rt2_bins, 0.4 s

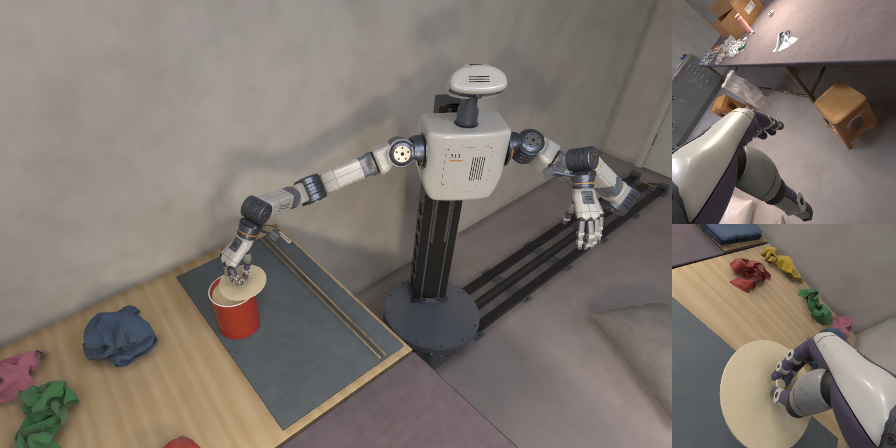R 468 -759 242, -2 1 -100, 68 -73 -2, 6, tips 15 35 124, 24 55 126, 7 57 125, -10 43 56, -22 42 51. L 440 250 342, 0 0 -100, -100 0 0, 96, tips 15 12 123, 21 -106 124, 4 -106 125, -13 -107 122, -28 -104 102. Base. Camera 1499 -494 1253, -78 2 -62, 4 100 -2

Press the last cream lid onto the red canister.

0 115 101 109 127 124 133 255 128 128 128 128 128 128 128 128 128 128 128 128 128 128 128 128 128 128 128 128 128 0 128 128 128 128 128 128 128 128 128 128 128 128 128 128 128 128 128 128
